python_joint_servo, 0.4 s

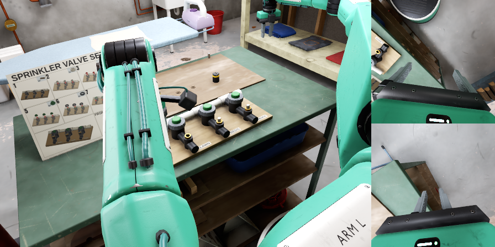R joints 74 83 -76 50 -89 86 23, 435 -868 81, 1 0 -100, -84 -55 -1, 31. L joints 104 59 -87 115 103 -101 58, 500 285 240, 0 0 -100, 0 100 0, 110. Torso joints 513. Base. Camera 253 621 629, 34 -72 -61, -92 -37 -8
right.servo_j([1.293, 1.457, -1.335, 0.871, -1.560, 1.508, 0.402])
right.gripper.move(0.031)
left.servo_j([1.811, 1.029, -1.512, 2.011, 1.798, -1.754, 1.007])
left.gripper.move(0.110)
torso.move(0.513)
base.move(0.000, 0.000, 0.000)

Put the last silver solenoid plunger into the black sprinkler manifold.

right.servo_j([1.295, 1.458, -1.334, 0.875, -1.561, 1.509, 0.406])
left.servo_j([1.810, 1.031, -1.512, 2.010, 1.798, -1.754, 1.004])
base.move(0.000, 0.000, 0.035)
